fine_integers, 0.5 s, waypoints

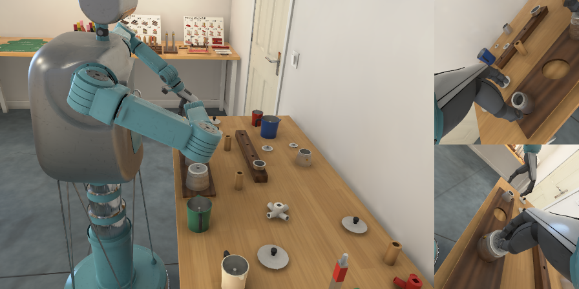R 346 101 893, 0 0 -100, 21 98 0, 8, tips 15 34 124, 22 56 125, 4 59 126. L 351 378 899, 0 0 -100, -98 22 0, 74, tips 15 -2 124, 21 -91 126, 4 -91 125. Base. Camera 242 -1055 1532, 15 87 -48, 99 -14 5
34553,10077,89327,3339,31235,-28,793,1520,3439,12442,2158,5597,12494,449,5867,12562,35138,37824,89855,19663,-24478,-45,7374,1505,-226,12449,2135,-9097,12566,421,-9104,12542,0,0,0

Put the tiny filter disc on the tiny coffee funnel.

34574,10075,92081,3342,31234,-23,3426,1516,2183,12442,2167,7102,12497,451,7141,12558,35139,37838,89855,19667,-24477,-48,7417,1520,-161,12455,2130,-9120,12563,427,-9126,12544,-9,7,1
